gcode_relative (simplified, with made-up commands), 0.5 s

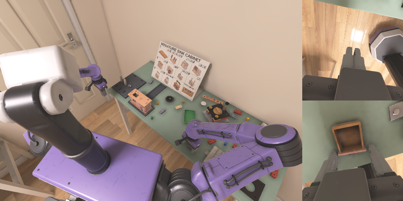R 364 -261 9, 0 -1 -100, -59 -81 1, 66. L 521 377 94, 0 0 -100, -42 -91 0, 5. Base. Camera -14 -202 865, 58 24 -78, 33 -94 -5

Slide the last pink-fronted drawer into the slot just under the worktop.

T1 G91 G1 X0.4 Y0.9 Z9.1 A0.0 B0.0 C0.0 S42.8
T2 G91 G1 X0.0 Y0.0 Z0.0 A0.0 B0.0 C0.0 S7.3
